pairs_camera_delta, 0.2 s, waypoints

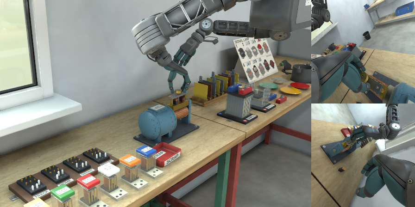R 133 -194 1793, -37 78 50, -54 26 -80, 46, tips 15 16 124, 21 77 125, 4 77 125, -12 78 122. L 101 -60 1591, 0 93 36, -97 9 -24, 38, tips 15 -21 124, 21 -73 126, 4 -73 125, -12 -73 122. Base. Camera 707, 2 -93 -36

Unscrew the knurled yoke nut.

R: position x=+0 y=+0 z=+0 grip=-1 thumb thumb_x=+1 thumb_y=+0 thumb_z=+0 index index_x=+0 index_y=+0 index_z=+0 middle middle_x=+0 middle_y=+0 middle_z=+0 ring ring_x=+0 ring_y=+0 ring_z=+0 | L: position x=-1 y=-1 z=+2 rotation rx=+0.1 ry=+26.6 rz=+10.3 grip=+1 thumb thumb_x=+0 thumb_y=-1 thumb_z=+0 index index_x=+0 index_y=+0 index_z=+0 middle middle_x=+0 middle_y=+0 middle_z=+0 ring ring_x=+0 ring_y=+0 ring_z=+0 | base forward=+0 left=+0 turn_left=+0.0
